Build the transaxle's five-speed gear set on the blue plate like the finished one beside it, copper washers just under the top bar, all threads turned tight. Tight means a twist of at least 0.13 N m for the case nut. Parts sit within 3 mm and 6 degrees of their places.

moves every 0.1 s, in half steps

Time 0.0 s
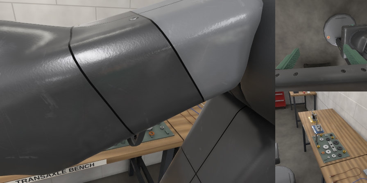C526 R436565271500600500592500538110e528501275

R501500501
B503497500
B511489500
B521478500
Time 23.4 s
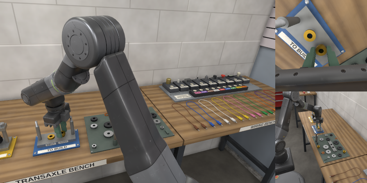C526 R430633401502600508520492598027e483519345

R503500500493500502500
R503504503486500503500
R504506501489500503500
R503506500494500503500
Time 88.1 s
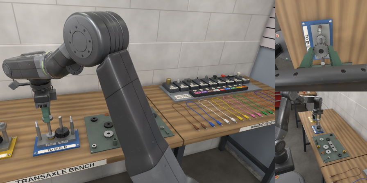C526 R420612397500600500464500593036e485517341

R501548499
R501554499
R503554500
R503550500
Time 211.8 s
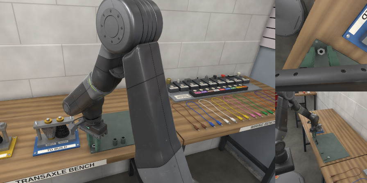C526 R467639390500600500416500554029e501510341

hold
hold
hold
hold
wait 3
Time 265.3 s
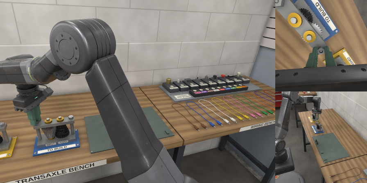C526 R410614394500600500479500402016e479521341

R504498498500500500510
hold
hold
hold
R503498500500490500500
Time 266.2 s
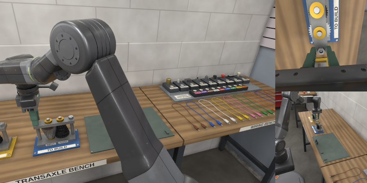C526 R410614394500600500545500411026e479521341

R503498500500382500500
R503498500500382500500
R501498499500382500500
R503498497500382500500
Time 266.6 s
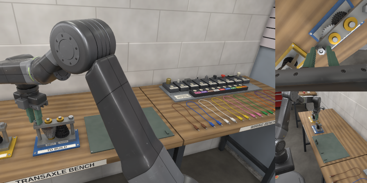C526 R410614394500600500597500477026e479521341

R503498497500382500500
R503498500500384500500
R503498500500384500500
R503498500500382500500
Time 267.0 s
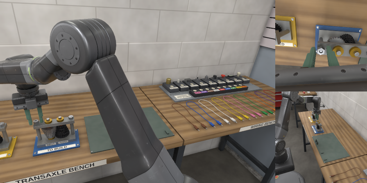C526 R410614394500600500580500560026e479521341

R504498498500382500500
R503498500500382500500
R501498499500384500500
R501498499500384500500
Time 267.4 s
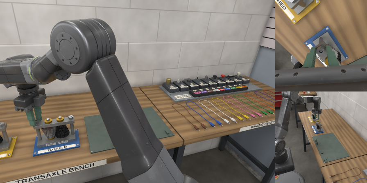C526 R410614394500600500506500600026e479521341

R503498497500382500500
R504498498500382500500
R503498500500382500500
R503498500500382500500
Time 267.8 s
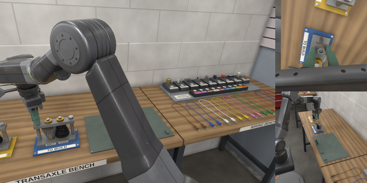C526 R410614394500600500427500568026e479521341

R503498500500384500500
R501498499501384501500
R501498499501382501500
R504498498500390500500
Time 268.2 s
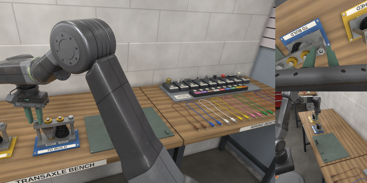C526 R410613394500600500401500488026e479521341

R504498498500432500500
R503498500500474500474
hold
hold
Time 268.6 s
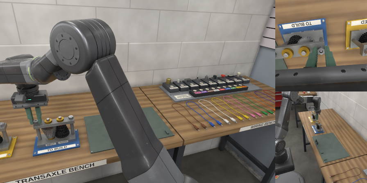C526 R410613394500600500405500468016e479521341

hold
R503498500500510500500
R503498500500550500500
R503498500500592500500
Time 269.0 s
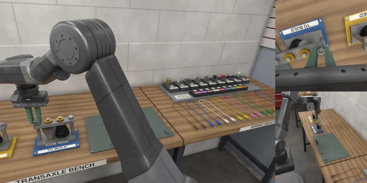C526 R410614394500600500400500493016e478521341

R503498500500612500500
R503498500500616500500
R503498500500618500500
R503498500500618500500
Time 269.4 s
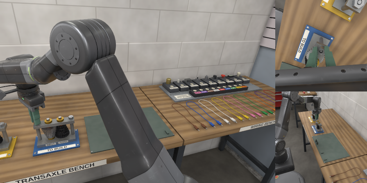C526 R410614394500600500430500571016e478521341

R503498500500618500500
R503498500500618500500
R503498500500616500500
R503498500500616500500
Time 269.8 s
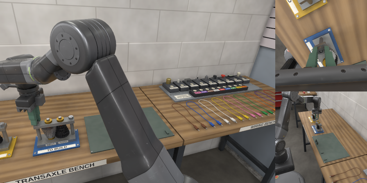C526 R410614394500600500509500600016e479521341

R503498500500618500500
R503498500500618500500
R503498500500618500500
R503498500500618500500
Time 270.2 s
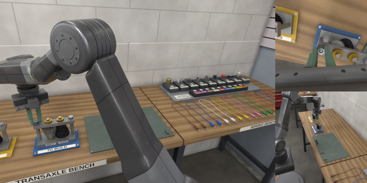C526 R410614394500600500582500557016e479521341

R503498500500618500500
R503498500500616500500
R503498500500616500500
R503498500500618500500
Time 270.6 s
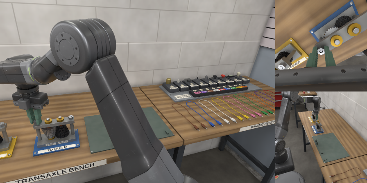C526 R410614394500600500597500474016e479521341

R503498500500618500500
R503498500500618500500
R503498500500618500500
R503498500500618500500
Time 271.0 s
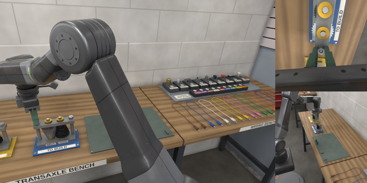C526 R410614394500600500542500409016e479521341

R503498500500616500500
R503498500500608500500
R503498500500570500500
hold
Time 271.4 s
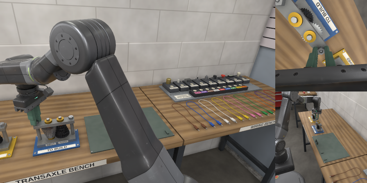C526 R410614394500600500480500402016e478521341

R503498500500504500500
hold
R503498500500500500510
hold
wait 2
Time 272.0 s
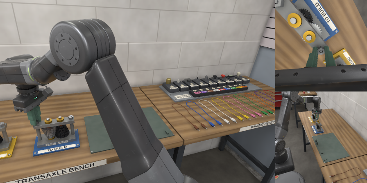C526 R410614394500600500479500402024e478521341

hold
hold
R503498497500490500500
R503498497500450500500
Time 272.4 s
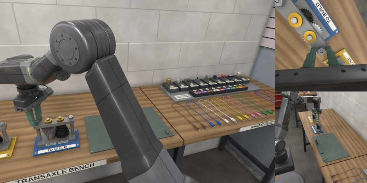C526 R410614394500600500482500402026e478521341

R503498497500408500500
R503498500500388500500
R503498500500384500500
R503498500500382500500
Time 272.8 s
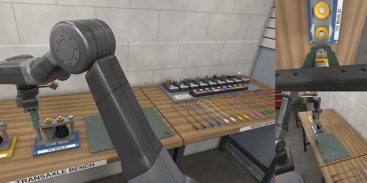C526 R410614394500600500554500416026e478521341

R501498499500382500500
R501498499500382500500
R503498500499382501500
R504498498500382500500
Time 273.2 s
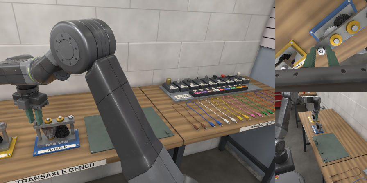C526 R410614394500600500599500488026e479521341

R504498498500384500500
R503498497500384500500
R503498500500382500500
R503498500500382500500
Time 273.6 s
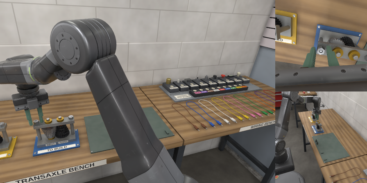C526 R410614394500600500573500568026e479521341

R501498499500382500500
R501498499500384500500
R503498500500384500500
R503498500500382500500
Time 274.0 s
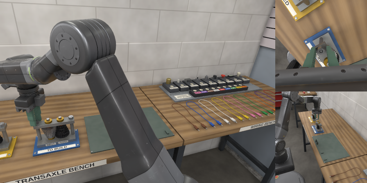C526 R410614394500600500495500600026e479521341

R503498500500382500500
R503498497501382501500
R503498497501382501500
R503498500500384500500
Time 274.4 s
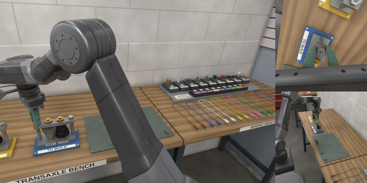C526 R410614394500600500420500560026e479521341

R503498500500384500500
R503498500500382500500
R503498497501390501500
R501498499500432500500
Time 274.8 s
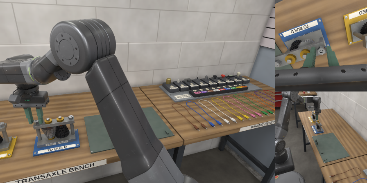C526 R410614394500600500402500479026e479521341

R503498500500474500474
hold
hold
hold
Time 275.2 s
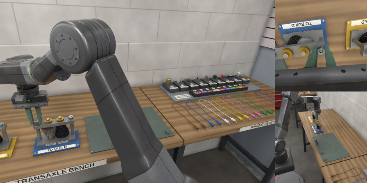C526 R410614394500600500405500468016e478521341

hold
hold
R504498498500508500500
R504498498500550500500
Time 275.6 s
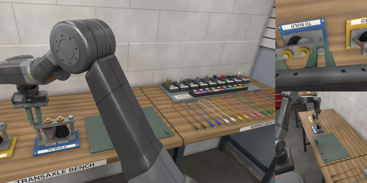C526 R410614394500600500403500475016e479521341

R504498498500592500500
R504498498500614500500
R504498498500618500500
R504498498500618500500
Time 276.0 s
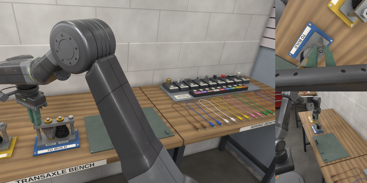C526 R410614394500600500416500554016e479521341

R503498500500618500500
R503498500500618500500
R503498500500616500500
R503498500500616500500
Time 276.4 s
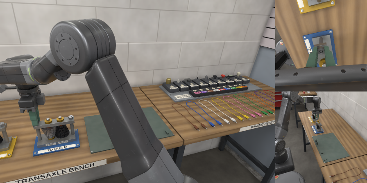C526 R410614394500600500487500599016e478521341

R503498500500618500500
R503498500500618500500
R503498500500618500500
R503498500500618500500
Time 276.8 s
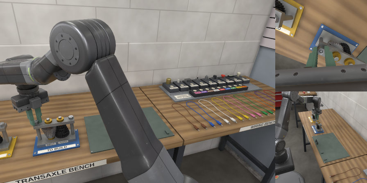C526 R410614394500600500568500573016e478521341

R503498500500618500500
R503498500500616500500
R503498500501616501500
R503498500501618501500
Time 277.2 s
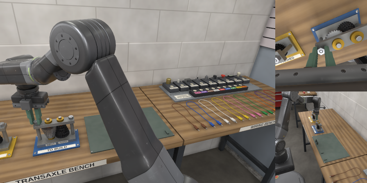C526 R410614394500600500600500495016e478521341

R503498500500618500500
R503498500500618500500
R503498500500618500500
R503498500500618500500
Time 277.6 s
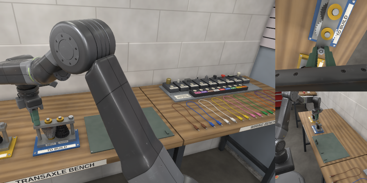C526 R410614394500600500560500420016e478521341

R503498500500618500500
R503498500500616500500
R504498498500608500500
R504498498500570500500
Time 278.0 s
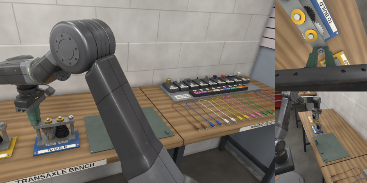C526 R410614394500600500484500401016e478521341

hold
R504498498500504500500
hold
R504498498500500500510
hold
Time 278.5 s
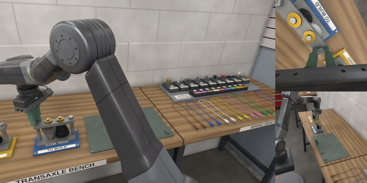C526 R410614394500600500479500402016e478521341

hold
hold
hold
hold
R501498499500490500500
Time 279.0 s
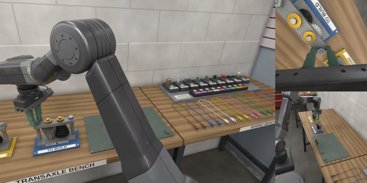C526 R410614394500600500479500402026e479521341

R503498500500450500500
R503498500500408500500
R503498500500388500500
R501498499500384500500
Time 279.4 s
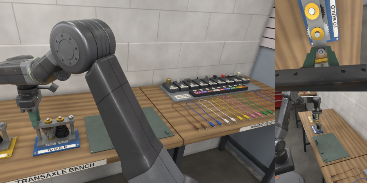C526 R410614394500600500535500406026e478521341

R501498499500382500500
R501498499500382500500
R503498500500382500500
R504498498500382500500
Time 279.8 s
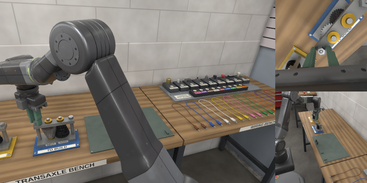C526 R410614394500600500594500467026e478521341

R504498498499384501500
R501498499499384501500
R503498500500382500500
R503498500500382500500
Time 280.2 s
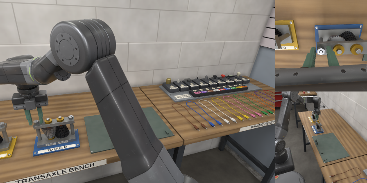C526 R410614394500600500586500551026e478521341

R503498497500382500500
R501498499500382500500
R503498500501384501500
R503498500501384501500
